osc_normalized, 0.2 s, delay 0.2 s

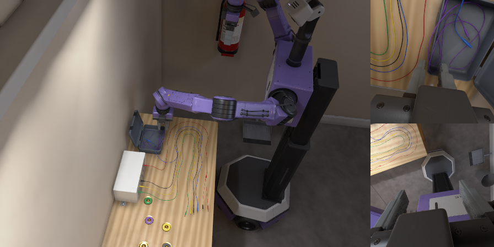R 356 43 523, 0 0 -100, 0 -100 0, 94. L 589 260 80, 0 0 -100, 98 17 0, 26. Base. Camera 290 1276 1333, 12 -64 -76, -97 -24 5

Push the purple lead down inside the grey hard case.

[0.000, 0.000, 0.000, 0.000, 0.000, 0.000, -1.00, -0.010, -0.005, -0.058, 0.000, 0.000, 0.000, 0.44, 0.000, 0.000, 0.000]
